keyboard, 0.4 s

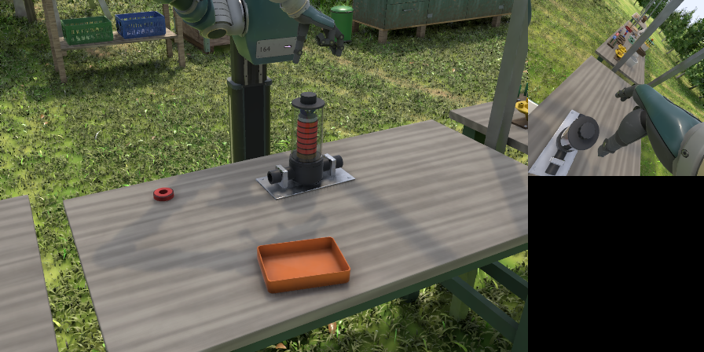R 133 369 1349, 6 100 3, 91 -7 41, 96, tips 15 -12 123, 24 105 124, 6 106 125, -10 40 66, -22 40 59. Base. Camera 738, 0 47 88, 100 1 0

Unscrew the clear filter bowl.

> a9 f2 s6 k1 e1 j2
